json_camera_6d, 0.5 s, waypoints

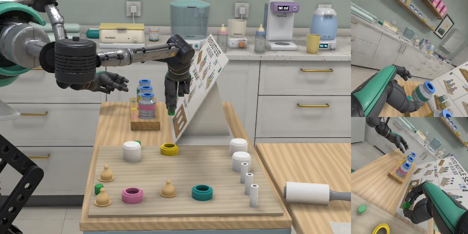R -11 -30 1720, -2 95 32, -5 -32 95, 15, tips 15 32 124, 23 62 125, 6 62 125, -10 43 56, -22 42 51. L -180 -110 2058, 92 33 21, 10 32 -94, 66, tips 15 -6 124, 24 -87 126, 6 -87 125, -10 -40 66, -22 -39 60. Base. Camera 642, 2 -95 -32
{"right": {"position": [-0.011, -0.030, 1.720], "rotation": [-0.998, -0.002, -0.055, -0.052, -0.318, 0.947], "gripper": 0.015, "thumb": [0.015, 0.032, 0.124], "index": [0.023, 0.062, 0.125], "middle": [0.006, 0.062, 0.125], "ring": [-0.010, 0.043, 0.056], "little": [-0.022, 0.042, 0.051]}, "left": {"position": [-0.180, -0.110, 2.058], "rotation": [0.382, -0.885, -0.266, 0.098, 0.324, -0.941], "gripper": 0.066, "thumb": [0.015, -0.006, 0.124], "index": [0.024, -0.087, 0.126], "middle": [0.006, -0.087, 0.125], "ring": [-0.010, -0.040, 0.066], "little": [-0.022, -0.039, 0.060]}, "base": [0.000, 0.000, 0.000]}

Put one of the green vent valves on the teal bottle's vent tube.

{"right": {"position": [-0.045, -0.091, 1.824], "rotation": [-0.982, 0.044, -0.184, -0.188, -0.319, 0.929], "gripper": 0.001, "thumb": [0.016, 0.041, 0.121], "index": [0.023, 0.058, 0.124], "middle": [0.006, 0.058, 0.123], "ring": [-0.010, 0.043, 0.056], "little": [-0.021, 0.041, 0.052]}, "left": {"position": [-0.180, -0.110, 2.059], "rotation": [0.383, -0.887, -0.256, 0.095, 0.314, -0.945], "gripper": 0.066, "thumb": [0.015, -0.006, 0.124], "index": [0.024, -0.087, 0.126], "middle": [0.006, -0.088, 0.125], "ring": [-0.010, -0.040, 0.066], "little": [-0.021, -0.039, 0.059]}, "base": [0.000, 0.000, 0.000]}
